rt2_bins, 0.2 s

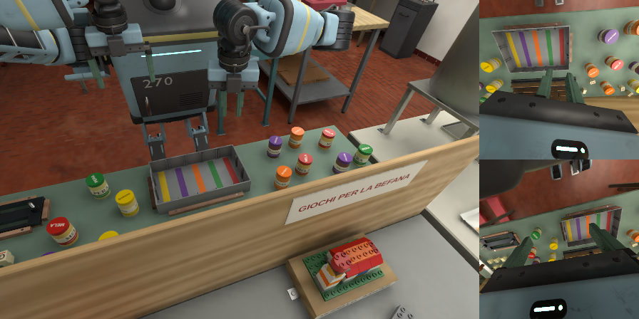R 268 -133 292, 0 0 -100, 0 100 0, 110. L 408 95 249, 0 0 -100, 28 96 0, 25. Base. Camera 917 -95 631, -64 28 -72, 35 94 6

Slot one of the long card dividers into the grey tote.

0 128 128 128 128 128 128 0 147 119 116 129 130 99 196 128 128 128
